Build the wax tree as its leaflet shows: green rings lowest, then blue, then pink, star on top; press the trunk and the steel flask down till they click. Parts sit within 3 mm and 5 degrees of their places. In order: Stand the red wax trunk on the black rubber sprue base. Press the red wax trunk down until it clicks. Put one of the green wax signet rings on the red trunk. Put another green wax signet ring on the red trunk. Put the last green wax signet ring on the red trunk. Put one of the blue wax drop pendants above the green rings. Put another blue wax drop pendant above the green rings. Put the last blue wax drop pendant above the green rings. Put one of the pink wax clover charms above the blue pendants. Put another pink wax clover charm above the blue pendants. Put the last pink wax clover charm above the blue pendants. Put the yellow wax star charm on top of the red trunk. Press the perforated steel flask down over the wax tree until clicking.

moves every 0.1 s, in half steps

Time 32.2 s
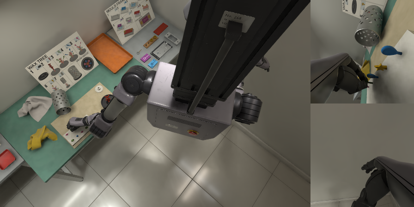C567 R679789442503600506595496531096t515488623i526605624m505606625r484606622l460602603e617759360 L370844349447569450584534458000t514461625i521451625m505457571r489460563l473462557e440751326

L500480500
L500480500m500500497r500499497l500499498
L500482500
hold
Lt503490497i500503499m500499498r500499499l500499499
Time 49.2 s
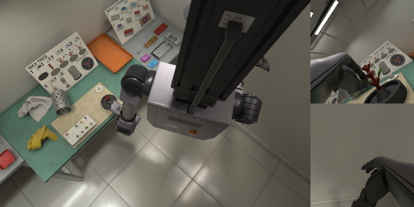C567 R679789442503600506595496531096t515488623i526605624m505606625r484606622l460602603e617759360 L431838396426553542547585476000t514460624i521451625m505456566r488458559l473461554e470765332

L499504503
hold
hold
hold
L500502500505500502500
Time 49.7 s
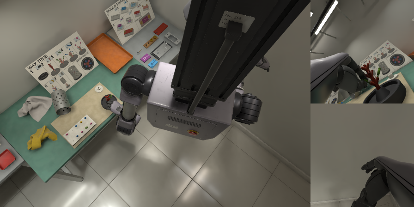C567 R678789442503600506595496531096t515488623i526605624m505606625r484606622l460602603e617759360 L431839396426553542547585476000t514460624i521451625m505456566r488458559l473461554e471766333

L502502499511500503500t502496499i500503499m500500502r500501502l500501501
L502502499t501499500i500499500m500501505r500501504l500501503
Lt501502500i500496500m500500506r500501505l500501504
Lt501505500i501493500m500500505r500501504l500501504
Lt501507500i501492500m500500503r500501503
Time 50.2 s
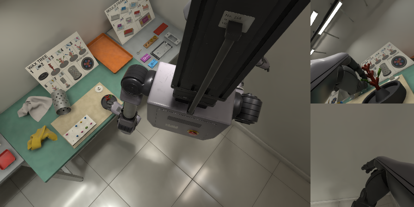C567 R678789442503600506595496531096t515488623i526605624m505606625r484606622l460602603e617759360 L431839396425549545545587480000t515462624i521445625m505456572r489460564l473462558e472766336

Lt501505500m500500502l500500502
Ll500500501
hold
L501500497
L503492489
L507484480
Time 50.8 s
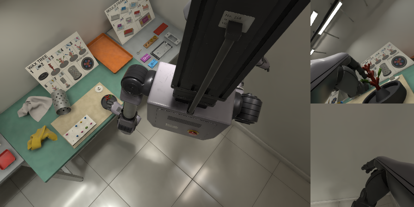C567 R679789442503600506595496531096t515488623i526605624m505606625r484606622l460602603e617759360 L431839396425549545546587480003t515466624i522441625m505456574r489460566l473462559e472766335

L507480476497496499500
L505482475492494498500t499502500i500498500
L491486471484488491500
L474492464474484487500t500502500
L458496457472482486500
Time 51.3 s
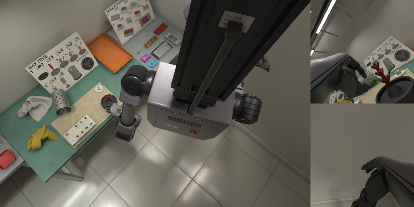C567 R679789442503600506595496531096t515488623i526605624m505606625r484606622l460602603e617759360 L431835389425557535551582476005t515468624i522439625m505456574r489460566l473462559e469761322

L449498452469482485500
L444500446469482485500
L440500444471482484500
L436500441470482482500
L436500441468482483500
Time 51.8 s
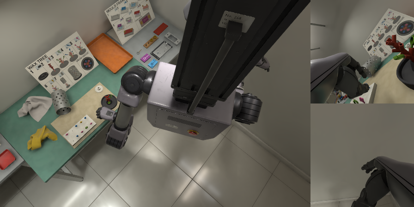C567 R679789442503600506595496531096t515488623i526605624m505606625r484606622l460602603e617759360 L415836372433574503568563464006t515468624i522439625m505456574r489460566l473462559e459753312

L437502443468482483500
L436502446468482483500
L438504449470484482500
L440506453470484482500
L453506464473484483500
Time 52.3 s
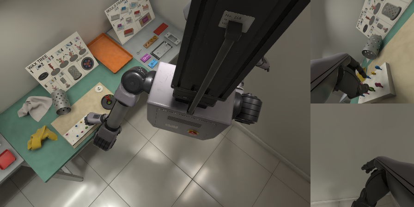C567 R678789442503600506595496531096t515488623i526605624m505606625r484606622l460602603e617759360 L399837357447580472583540461006t515468624i522439625m505456574r489460566l473462559e447745309

L463506474476488486500
L480504488485492490500
hold
hold
L500500500
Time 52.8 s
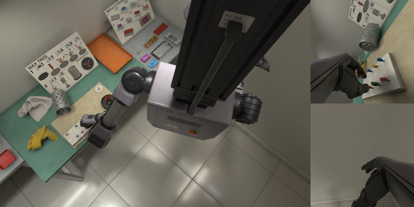C567 R679789442503600506595496531096t515488623i526605624m505606625r484606622l460602603e617759360 L395838353456580460588529462006t515468624i522439625m505456574r489460566l473462559e442743311

L500502500
L500508500501502502500
L500516500
L500524500
L500528500
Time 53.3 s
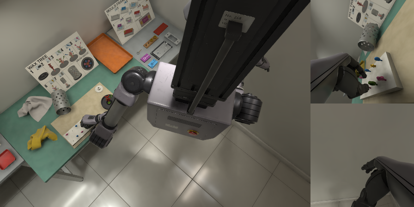C567 R679789442503600506595496531096t515488623i526605624m505606625r484606622l460602603e617759360 L395841353455580460587530462006t515468624i522439625m505456574r489460566l473462559e444746312

L501526502
L502520499
L500514500
L500510500
hold
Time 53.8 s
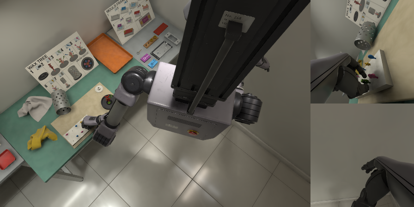C567 R679789442503600506595496531096t515488623i526605624m505606625r484606622l460602603e617759360 L395846353455580460587530462006t515468624i522439625m505456574r489460566l473462559e447749315

hold
Lt500498500i500501500
Lt500495500i500504500
hold
Lt500496500i500505500
Lt500496500i500505500
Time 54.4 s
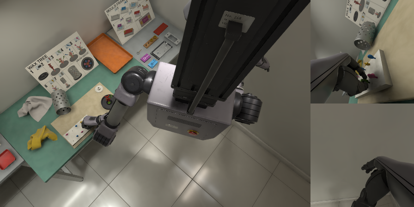C567 R679789442503600506595496531096t515488623i526605624m505606625r484606622l460602603e617759360 L395846353455580461587530462000t515463624i521443626m505456574r489460566l473462559e447749315

Lt500496500i500505500
Lt500496500i500505500
Lt500496500i500504500
Lt500498499i500503499
L500494500t500493498i499508497m500500498r500499498l500500498
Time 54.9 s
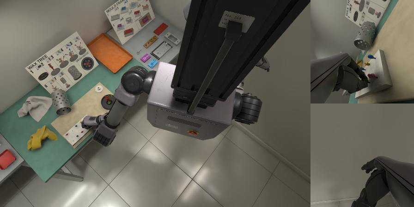C567 R679789442503600506595496531096t515488623i526605624m505606625r484606622l460602603e617759360 L395846353455580461587530462000t515460624i521448626m505456574r489460565l473462559e447749315

L500488500m500500497r500500497
L500482500t501494498m500500497l500500497
L499480498m500500497r500500497
L499478498m500500497r500500497l500500498
L500480500m500500497l500500498
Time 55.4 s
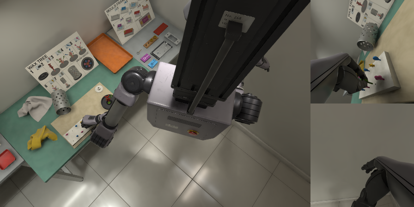C567 R678789442503600506595496531096t515488623i526605624m505606625r484606622l460602603e617759360 L395841353455580461587530462000t514459624i521449625m505456569r489460561l473462556e444746313

L500488500498500501500m500500497r500499498l500499498
hold
Ll500499499
hold
L499498503
L497490520495492496500
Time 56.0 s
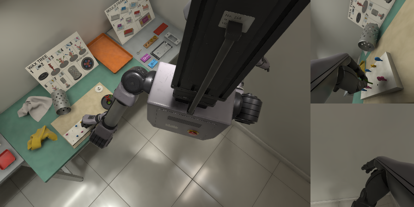C567 R679789442503600506595496531096t515488623i526605624m505606625r484606622l460602603e617759360 L395840353455579460587530462000t514459624i521449625m505456566r488459559l473461554e444745312

L492482541489484492500
L497478565488480486500
L504480575487478480500
L518486579487478473500
L527492579490478469500
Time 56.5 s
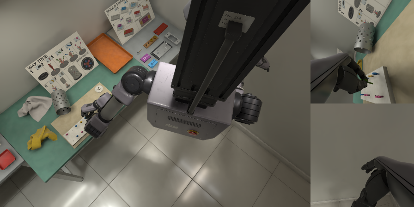C567 R678789442503600506595496531096t515488623i526605624m505606625r484606622l460602603e617759360 L397835370478580445597511476000t514459624i521449625m505456566r488459559l473461554e436747325

L533500578491478466500
L531506574489480467500
L528504581486480466500
L523500585489480467500
L523496585489478467500
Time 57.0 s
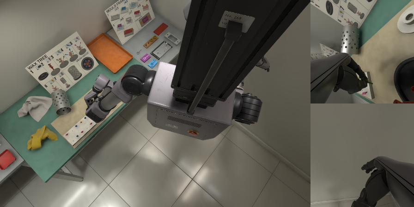C567 R679789442503600506595496531096t515488623i526605624m505606625r484606622l460602603e617759360 L406836390512576437598480495000t514459624i521449625m505456566r488459559l473461554e434751346

L524494578492478468500
L533496569494478467500
L539500556494480469500
L541506542495484473500
L535508527496488480500
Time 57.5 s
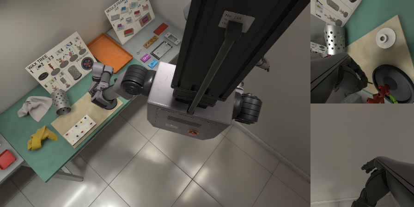C567 R679789442503600506595496531096t515488623i526605624m505606625r484606622l460602603e617759360 L416835405542565437588455513000t514459624i521449625m505456566r488459559l473461554e437753367

L520506512498494488500
hold
hold
hold
L499502498501500502500
hold
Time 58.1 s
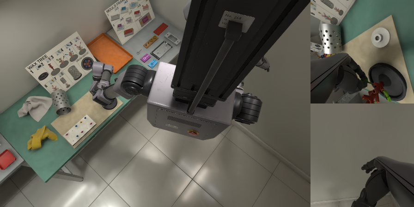C567 R679789442503600506595496531096t515488623i526605624m505606625r484606622l460602603e617759360 L418836406545563437587452515000t514459624i521449625m505456566r488459559l473461554e439754370

L501504497
L499502498502498499500
L502504499
L504506498
L511508499
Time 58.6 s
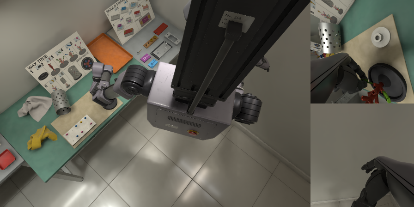C567 R678789442503600506595496531096t515488623i526605624m505606625r484606622l460602603e617759360 L418837405546564438586452515000t514459624i521449625m505456566r488459559l473461554e439754369

L509506500
L506506499
L506506499
L506506499
L504504500
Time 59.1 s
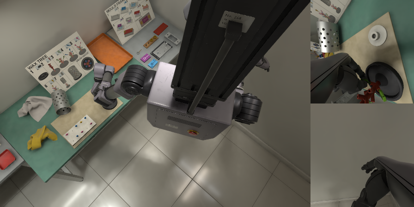C567 R679789442503600506595496531096t515488623i526605624m505606625r484606622l460602603e617759360 L420839405546564438586452515000t514459624i521450625m505456566r488459559l473461554e440755369

L502502499
hold
hold
hold
L500502500500500496500
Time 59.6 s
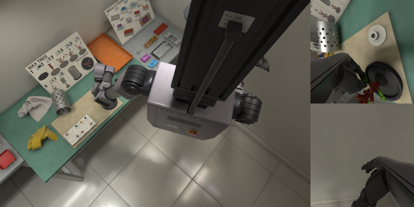C567 R678789442503600506595496531096t515488623i526605624m505606625r484606622l460602603e617759360 L420839405546564438586452515000t514459624i521450625m505456566r488459559l473461554e441755369

L498502501497500490500t501496499i500503499m500500502r500500501l500500501
L498502501498500492500t501500500i500500499m500500505r500501504l500501503
Lt500503500i500497500m500500506r500501505l500501504
Lt501506500i501494500m500500505r500501505l500501504
Lt501507500i501493500
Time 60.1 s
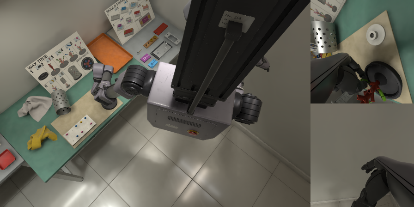C567 R678789442503600506595496531096t515488623i526605624m505606625r484606622l460602603e617759360 L420839405549561438584448516000t514461624i521447625m505456572r489460564l473462558e441755371

Lm500500502
Lr500500501l500500501
hold
L498498501
L489492501
L479484503
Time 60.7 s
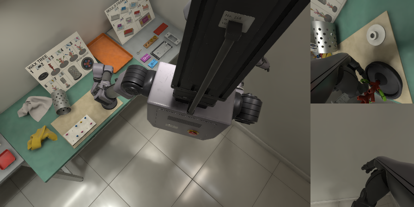C567 R679789442503600506595496531096t515488623i526605624m505606625r484606622l460602603e617759360 L419839405549561438584448516003t515467624i521441625m505456574r489460566l473462559e440754371

L475480504501502502500
L477482503506504506500t500502500i500498500
L478488496512508514500
L474494485519510522500
L472498474525512525500
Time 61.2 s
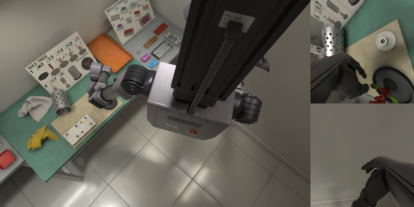C567 R679789442503600506595496531096t515488623i526605624m505606625r484606622l460602603e617759360 L413835405540570441589456507006t515468624i522439625m505456574r489460566l473462559e434751364

L474502464528514526500
L472506453528514526500
L470508446527512524500
L468508438527512524500
L465506430528512526500
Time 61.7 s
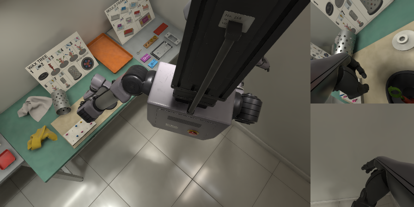C567 R679789442503600506595496531096t515488623i526605624m505606625r484606622l460602603e617759360 L404837393514589457597478488006t515469624i522439625m505456574r489460566l473462559e425743341

L463504427529512523500
L460502426529514523500
L458498427530514522500
L462496430529514520500
L469496442526512518500
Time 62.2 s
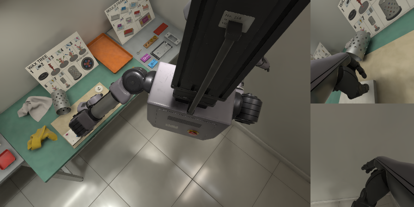C567 R679789442503600506595496531096t515488623i526605624m505606625r484606622l460602603e617759360 L394837377493597478597501475006t515469624i522439625m505456574r489460566l473462559e423732321

L479498457522510515500
L489500476514506508500
hold
L498500501
hold
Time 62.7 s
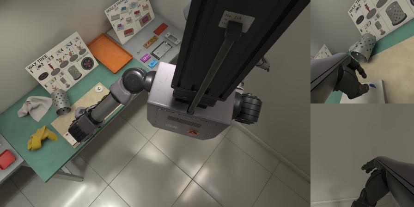C567 R678789442503600506595496531096t515488623i526605624m505606625r484606622l460602603e617759360 L390837370484598491594513470006t515469624i522439625m505456574r489460566l473462559e425730316

hold
hold
L500508500
L500516500500502500500
L502524499
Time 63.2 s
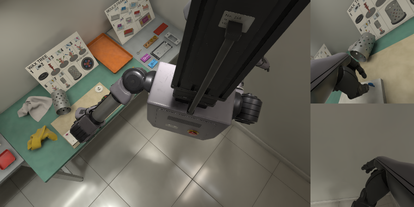C567 R679789442503600506595496531096t515488623i526605624m505606625r484606622l460602603e617759360 L390839370484598491594513469006t515469624i522439625m505456574r489460566l473462559e426731316

L500528500
L500526500
L500520500
L500514500
L500510500
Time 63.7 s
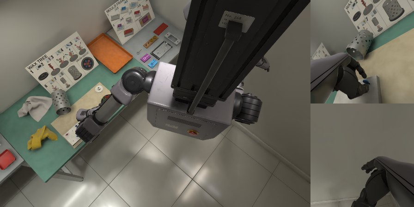C567 R678789442503600506595496531096t515488623i526605624m505606625r484606622l460602603e617759360 L390845370484598491594513469006t515469624i522439625m505456574r489460566l473462559e430737317

hold
hold
hold
Lt500497500i500502500
Lt500496500i500504500
Lt500496500
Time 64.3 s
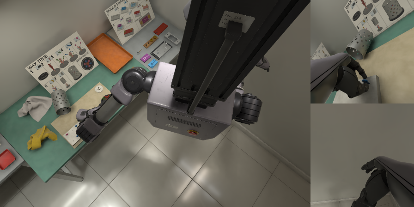C567 R678789442503600506595496531096t515488623i526605624m505606625r484606622l460602603e617759360 L390845370484598491594513469002t515466624i521442625m505456574r489460566l473462559e430737317

Lt500496500i500504500
Lt500497500i500504500
Lt500497500i500504500
Lt500497500i500504500
Lt500498500
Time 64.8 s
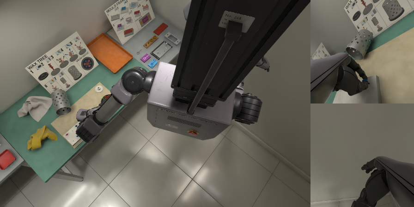C567 R679789442503600506595496531096t515488623i526605624m505606625r484606622l460602603e617759360 L390845370484598491594513469000t515462624i521446626m505456574r489460566l473462559e430737317

Lt500497499i500504499m500500499r500500499l500500499
Lt501495498i500505497m500500497r500500497l500500497
L500498500t501493498i500506497
L500492500m500500497r500500497
L500484500m500500497r500500497l500500498
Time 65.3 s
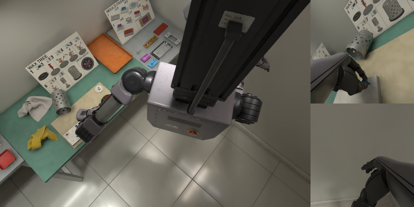C567 R679789442503600506595496531096t515488623i526605624m505606625r484606622l460602603e617759360 L390844370484598491594513469000t515461624i521447625m505456571r489460563l473462557e430737317

L500480500m500500497
L500480500m500500497r500499498l500499498
L500480500
L500484500
L500492500m500500499r500499499l500499499
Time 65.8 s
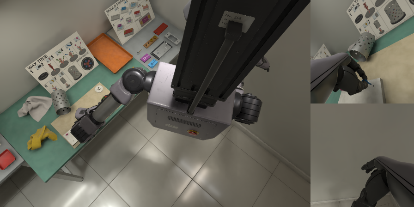C567 R678789442503600506595496531096t515488623i526605624m505606625r484606622l460602603e617759360 L390839370484598491594513469000t515461624i521447625m505456567r488459560l473462554e426732316

L500498500
hold
hold
L517496507506494511500
L538490516510486519500
L563488523512480526500
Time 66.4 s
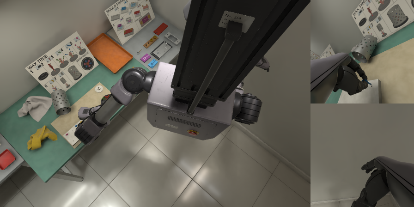C567 R679789442503600506595496531096t515488623i526605624m505606625r484606622l460602603e617759360 L395838372476597494594522476000t515461624i521447625m505456567r488458559l472461554e430735314

L571486525513478527500
L579486528513478527500
L585486531513476527500
L591484537514476529500
L594482540514476529500
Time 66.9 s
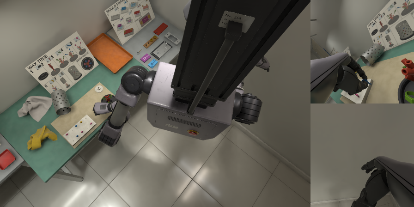C567 R679789442503600506595496531096t515488623i526605624m505606625r484606622l460602603e617759360 L415833380454589498589546499000t515461624i521447625m505456567r488458559l472461554e452752315

L594480540512476530500
L595480544512476530500
L587486546513478527500
L576492548513480527500
L556498549511482528500
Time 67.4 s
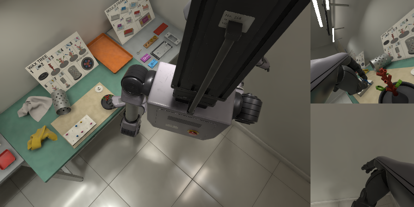C567 R679789442503600506595496531096t515488623i526605624m505606625r484606622l460602603e617759360 L436829392433574496572566521000t515461624i521447625m505456567r488458559l472461554e476765330

L540504553512486526500
L522508549511490524500
L510508540510492519500
L502506524506496511500
hold
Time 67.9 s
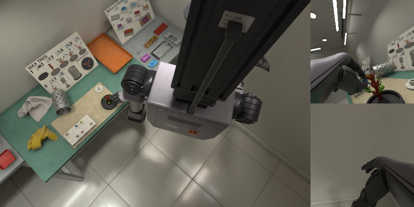C567 R679789442503600506595496531096t515488623i526605624m505606625r484606622l460602603e617759360 L440830402422563496559575531000t515461624i521447625m505456567r488458559l472461554e484770349

hold
hold
L499500498501500497500
L496502497503500496500
L495504498
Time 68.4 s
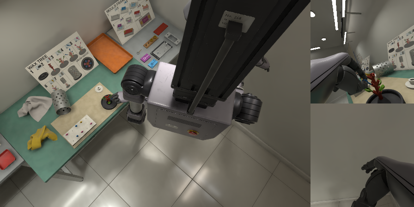C567 R679789442503600506595496531096t515488623i526605624m505606625r484606622l460602603e617759360 L439830401423564496560573532000t515461624i521447625m505456567r488458559l472461554e483769349

L494506501
L492506502
L492506502
L492506502
L494506501
